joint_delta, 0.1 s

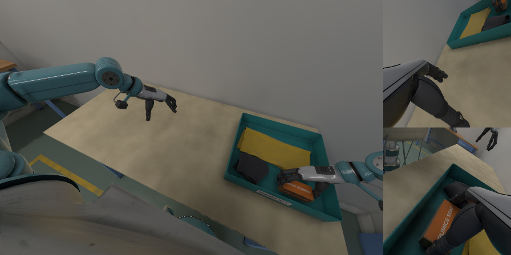R joints 60 60 -69 91 111 -70 -64, 410 -268 844, -21 1 -98, 5 100 0, 95, tips 14 -10 124, 21 102 125, 5 99 125. L joints 76 82 -73 123 86 -50 0, 440 297 975, 2 -1 -100, -76 64 -2, 96, tips 15 10 124, 21 -103 125, 4 -104 126. Torso joints 296. Base. Head 24 51. Camera 142 31 1346, 58 26 -77, 40 -92 0

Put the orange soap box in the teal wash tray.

R494493487488498516486485t500512503i500494501m500493500 L501501501501501499500500t500500500i500499499m500500500 T499 E500500
